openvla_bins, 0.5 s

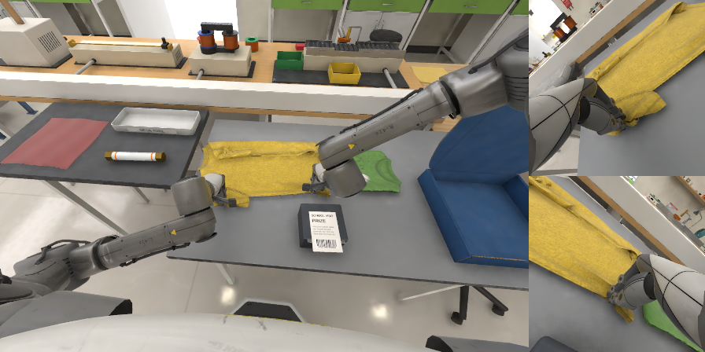R 176 44 722, 0 60 80, 1 -80 60, 0, tips 18 45 135, 26 49 134, 8 54 135, -11 52 132. L -143 78 695, 0 60 80, -2 80 -60, 0, tips 17 -40 136, 25 -54 136, 6 -53 134, -11 -52 131. Base. Head 6 53. Camera 618, 0 -60 -80

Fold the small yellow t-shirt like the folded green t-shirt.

129 120 120 128 128 128 0 129 129 127 128 128 128 128 128 128 128 128 128 127 115 115 126 127 126 0 129 123 124 127 131 126 128 129 128 128 128 128 128 128 128 128 128
